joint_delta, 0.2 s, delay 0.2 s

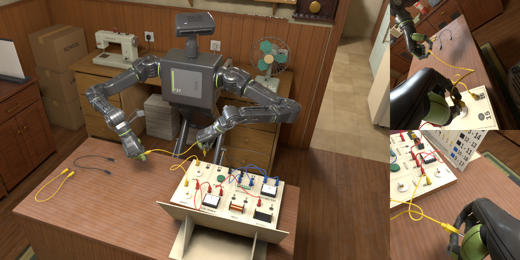R joints 71 38 -70 95 89 -70 27, 464 -64 903, -45 21 -87, 77 58 -26, 1, tips 18 34 106, 19 56 108, 6 45 63, -10 43 56, -22 41 51. L joints 62 69 -60 126 100 -64 -25, 355 183 928, -1 0 -100, -23 97 0, 0, tips 12 -38 123, 20 -58 125, 7 -45 63, -10 -43 56, -22 -42 51. Torso joints 378. Base. Camera 1437 487 1827, -78 -25 -58, -32 95 1

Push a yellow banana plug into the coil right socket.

R487404507447559476529499t502512494i502489494m500500500r500500500l501499501 L416544477488486572415500t506480492i499521490m500500500r500500500l501501501 B500500500
